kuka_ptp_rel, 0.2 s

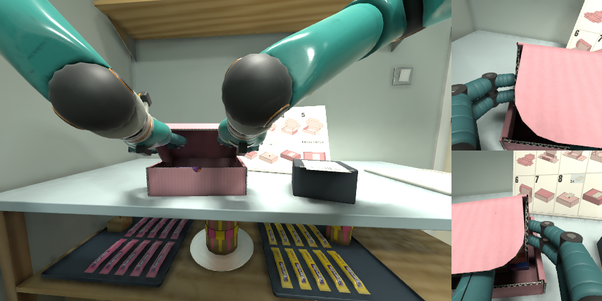R joints 130 49 -109 131 -156 101 41, 565 -97 920, 95 -13 -30, -15 -99 -6, 0, tips 0 -7 144, 12 8 146, -12 7 146. L joints 143 49 -129 128 -164 80 50, 599 92 914, 95 -6 -31, -5 -100 4, 22, tips 0 19 129, 12 -20 131, -12 -21 131. Torso joints 362. Base. Head -8 6. Camera 183 -13 947, 98 -14 -11, -14 -99 0

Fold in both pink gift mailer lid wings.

L: PTP_REL {A1 0.62, A2 0.63, A3 0.32, A4 0.74, A5 1.68, A6 -1.23, A7 -0.64}
L: GRIP(22.0)
L: SET_index({index_x 0.0, index_y 1.1, index_z -0.9})
